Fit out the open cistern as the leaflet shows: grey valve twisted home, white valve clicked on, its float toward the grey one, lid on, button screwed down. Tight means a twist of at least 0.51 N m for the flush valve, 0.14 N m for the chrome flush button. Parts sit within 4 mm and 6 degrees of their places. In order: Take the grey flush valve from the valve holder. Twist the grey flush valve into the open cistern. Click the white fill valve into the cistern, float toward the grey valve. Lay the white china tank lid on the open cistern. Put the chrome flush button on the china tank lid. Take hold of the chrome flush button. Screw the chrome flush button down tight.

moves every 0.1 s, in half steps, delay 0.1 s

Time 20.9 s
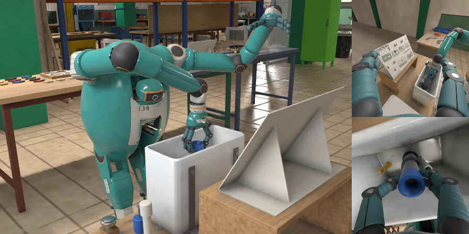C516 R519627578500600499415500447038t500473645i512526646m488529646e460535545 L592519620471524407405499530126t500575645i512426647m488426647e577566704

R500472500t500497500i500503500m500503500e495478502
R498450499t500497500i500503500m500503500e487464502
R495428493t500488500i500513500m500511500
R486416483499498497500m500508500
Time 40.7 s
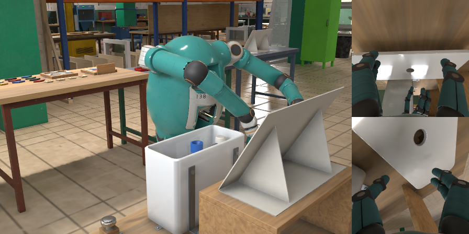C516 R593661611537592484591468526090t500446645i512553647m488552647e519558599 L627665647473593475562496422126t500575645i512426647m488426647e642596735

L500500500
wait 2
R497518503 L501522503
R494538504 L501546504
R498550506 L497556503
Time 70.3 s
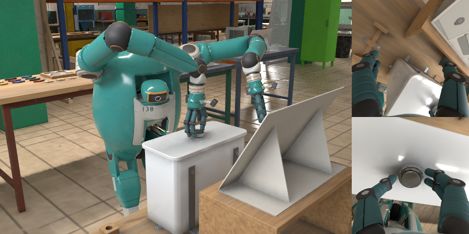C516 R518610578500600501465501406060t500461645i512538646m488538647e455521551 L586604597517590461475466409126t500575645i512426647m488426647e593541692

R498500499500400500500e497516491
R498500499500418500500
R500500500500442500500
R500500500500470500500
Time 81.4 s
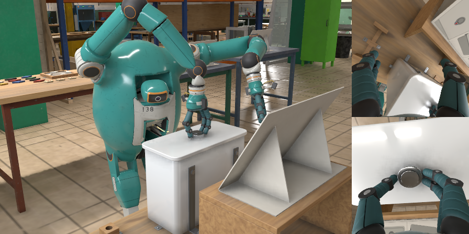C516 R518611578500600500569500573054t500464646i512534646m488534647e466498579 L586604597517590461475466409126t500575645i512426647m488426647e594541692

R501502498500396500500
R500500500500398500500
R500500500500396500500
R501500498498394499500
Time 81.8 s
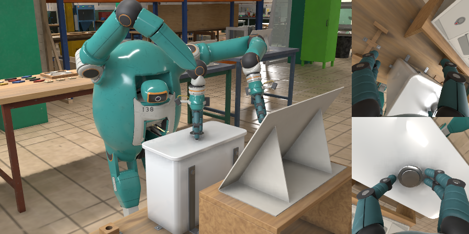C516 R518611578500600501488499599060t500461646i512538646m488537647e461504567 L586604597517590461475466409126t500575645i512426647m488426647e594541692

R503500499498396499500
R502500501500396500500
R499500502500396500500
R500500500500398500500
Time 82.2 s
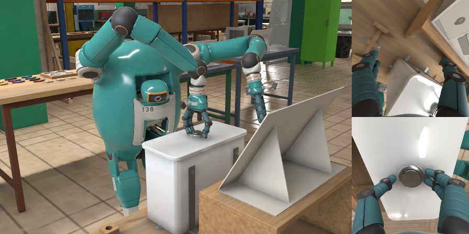C516 R519611578500600501427500568060t500461646i512538646m488537647e459508561 L586604597517590461475466409126t500575645i512426647m488426647e594541692

R500502500500396500500
R500502500500396500500e494524481
R499500502500396500500
R499500502498396499500
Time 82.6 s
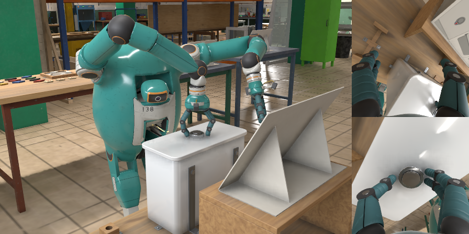C516 R519611578500600501400500496060t500461646i512538646m488537647e457514556 L586603597517590461475466409126t500575645i512426647m488426647e594541692

R499502502500396500500
R499500502500396500500
R500500500500396500500e496518486
R497500501500396500500
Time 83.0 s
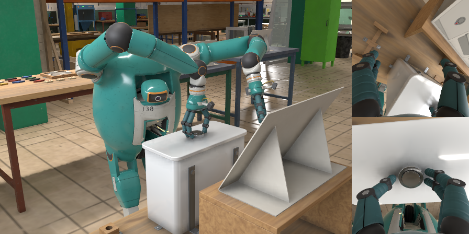C516 R518611578500600501433501426060t500461646i512538646m488537647e456520552 L586604597517590461475466409126t500575645i512426647m488426647e593541692

R497500501500396500500
R500498500500400500500
R500500500500418500500e497514495
R500500500500442500500
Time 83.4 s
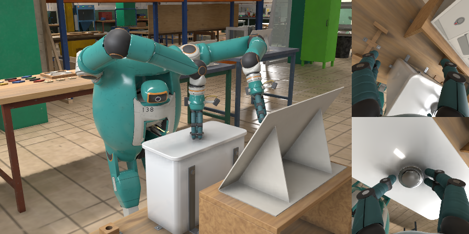C516 R518611578500600501503501400060t500461646i512538646m488537647e455525549 L586603597517590461475466409126t500575645i512426647m488426647e594541692

R500500500500468500500
R498504499500490500500
hold
hold
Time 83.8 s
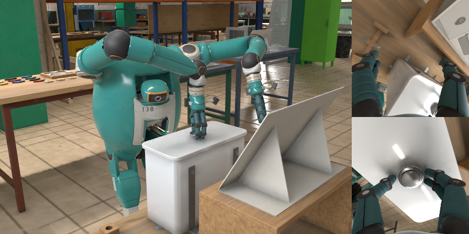C516 R518611578500600501523501403060t500461646i512538646m488537647e454526548 L586604597517590461475466409126t500575645i512426647m488426647e594541692

Rt500504500i500496500m500496500
Rt500512500i500488500m500488500
R500500500500504500500t500512500m500488500
R500500500500510500500t500512500i500488500m500488500
R500500500500530500500t500505498i500498499m500498499
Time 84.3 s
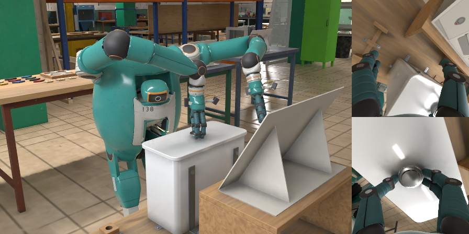C516 R518611578500600501522501402047t500467646i512531647m488531647e454526548 L586604597517590461475466409126t500575645i512426647m488426647e594541692

R502500501500556500500t500512496i500492498m500492497
R502500501500578500500t500520493i500487496m500486495
R502500501500592500500t500521494i500485496m500485496e506478513
R502500501500600500500t500521494i500484496m500484496
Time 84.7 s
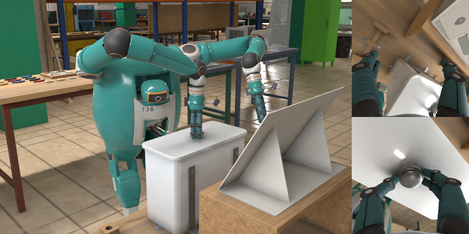C516 R518611578500600501483501401045t500468645i512531646m488530646e455524549 L586604597517590461475466409126t500575645i512426647m488426647e594541692

R503498499500602500500
R503498499500600500500
R503498499500600500500e507474517
R503498499500600500500
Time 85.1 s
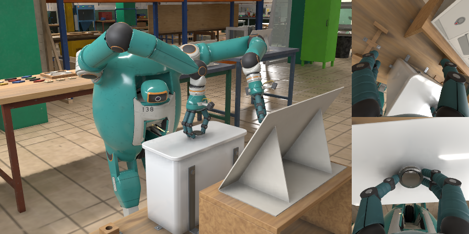C516 R518611578500600501420500440044t500469645i512530646m488530646e456520552 L586604597517590461475466409126t500575645i512426647m488426647e594541692

R503498499501600498500
R501498498501602498500
R501498498500602500500e508470526
R501498498500602500500
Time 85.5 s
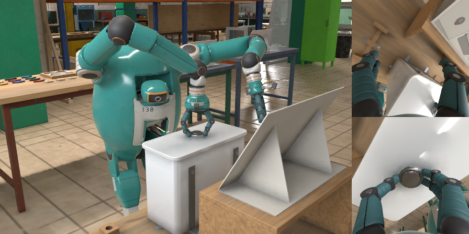C516 R518611578500600501401500512044t500469645i512531646m488530646e457514556 L586603597517590461475466409126t500575645i512426647m488426647e594541692

R501498498500600500500
R501498498500602500500
R500498500500600500500
R500498500500602500500
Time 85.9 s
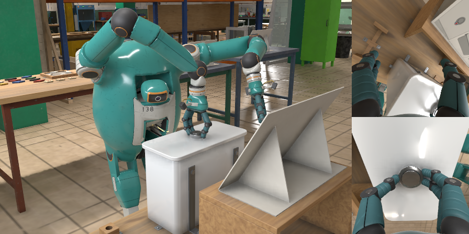C516 R518611578500600501437499578044t500469645i512531646m488530646e460508561 L586604597517590461475466409126t500575645i512426647m488426647e594541692

R500498500500600500500
R500498500500600500500
R500496500500600500500
R499496502500600500500
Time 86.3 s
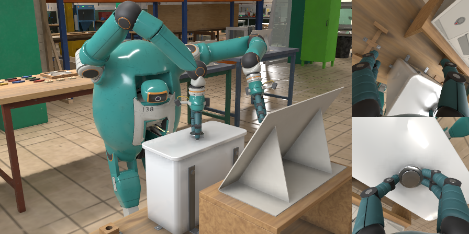C516 R518612578500600501509499600044t500469645i512531646m488530646e462503568 L586604597517590461475466409126t500575645i512426647m488426647e594541692

R501498503500596500500
R501498503500584500500
R501496503500570500500
R501496503500554500500
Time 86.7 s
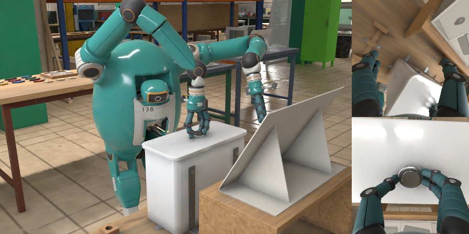C516 R518612578500600501572500569044t500469645i512530646m488530646e465499577 L586603597517590461475466409126t500575645i512426647m488426647e594541692

R501496503500540500500
R501496503501526498500
R501496503501518498500
R501496503500510500500
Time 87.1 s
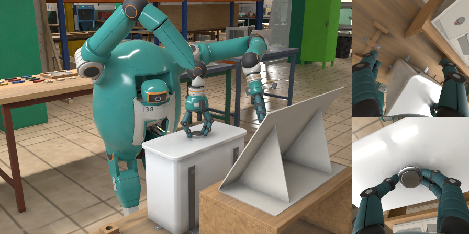C516 R518612578500600500590500543044t500469645i512530646m488530646e467497581 L586604597517590461475466409126t500575645i512426647m488426647e594541692

hold
hold
Rt500511498i500492499m500492499
R501494503t500501500i500500501m500500501
Rt500499500i500502500m500501500
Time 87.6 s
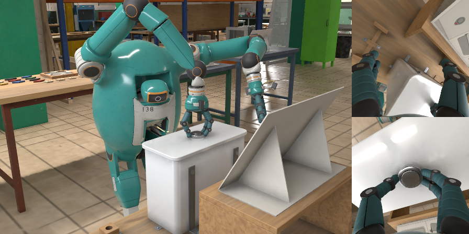C516 R518612578500600500592500539045t500468646i512530646m488530646e467497581 L586604597517590461475466409126t500575645i512426647m488426647e594541692

R499492502t500498499i500503499m500503499
R499476502t500497499i500504499m500504499
R498456499500498500500t500493500i500508500m500508500
R491438489496492494500t500485500i500515500m500515500
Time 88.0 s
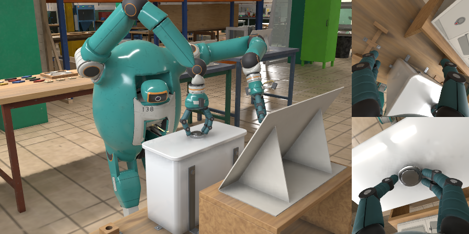C516 R518609578500600500592500539051t500465645i512533646m488532646e466496582 L586604597517590461475466409126t500575645i512426647m488426647e594541692

R482432477491484489500t500479500i500521500m500522500
R470442463490480486500t500482500i500518500m500519500
R464462450488478484500
R459480445487476483500t500496500i500505500
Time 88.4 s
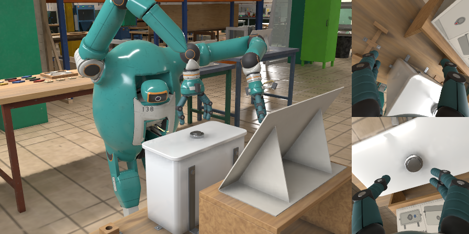C516 R515595573508600495588495548091t500445646i512553647m488553647e454486582 L586604597517590461475466409126t500575645i512426647m488426647e593541692

R461490445487478483500
R464494448488480484500
R465496453488482486500
R468498456489484488500e454496479
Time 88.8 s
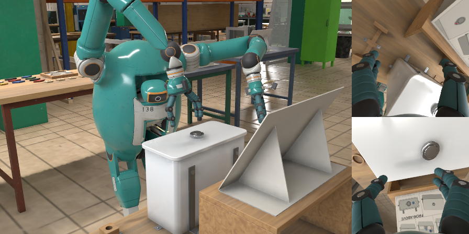C516 R507592561523597489577489563099t500441646i512558647m488558647e441482578 L586604597517590461475466409126t500575645i512426647m488426647e594541692

R472496462492486491500e455504471
R477498467494490492500e457506471
R481498473496494494500e462506475
R488500484497496497500e475508479
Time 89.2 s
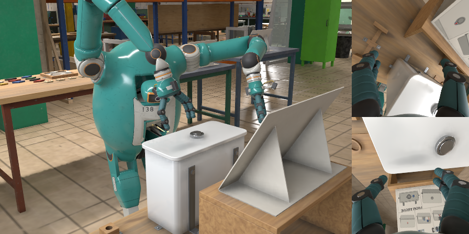C516 R501591552532594486569487571100t500441646i512558647m488558647e431482573 L586604597517590461475466409126t500575645i512426647m488426647e594541692

R496496492e484502491
hold
hold
hold
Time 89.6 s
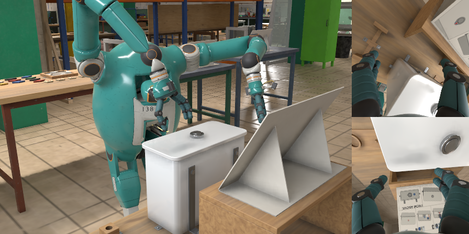C516 R499591550534593485567487573100t500441646i512558647m488558647e427483570 L586604597517590461475466409126t500575645i512426647m488426647e593541692

hold
hold
hold
hold
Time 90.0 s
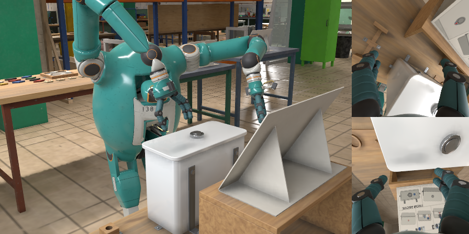C516 R499591550533593485567487573100t500441646i512558647m488558647e427483570 L586604597517590461475466409126t500575645i512426647m488426647e594541692

hold
hold
hold
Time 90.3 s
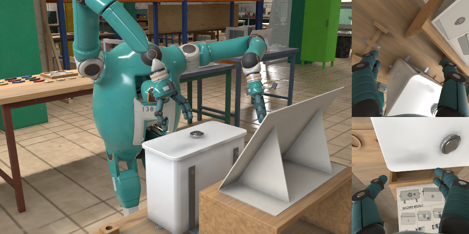C516 R499591550533593485567487573100t500441646i512558647m488558647e427483570 L586604597517590461475466409126t500575645i512426647m488426647e593541692

hold
hold
hold
hold
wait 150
done
